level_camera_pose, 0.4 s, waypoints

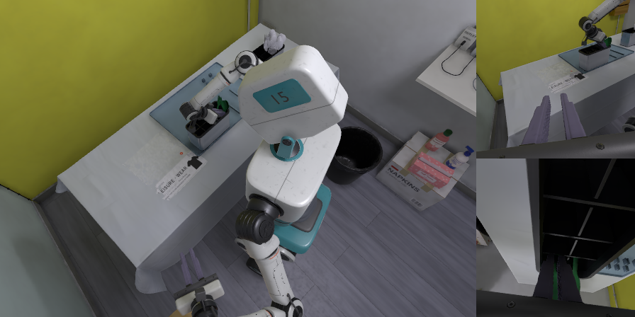R -95 1120 845, 45 73 51, -75 0 67, 7. L -173 943 150, -38 44 81, 91 0 42, 20. Base. Camera 1990, -1 88 47, 100 1 0
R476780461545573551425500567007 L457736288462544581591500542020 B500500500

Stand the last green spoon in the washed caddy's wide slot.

R476780461545573551425500567012
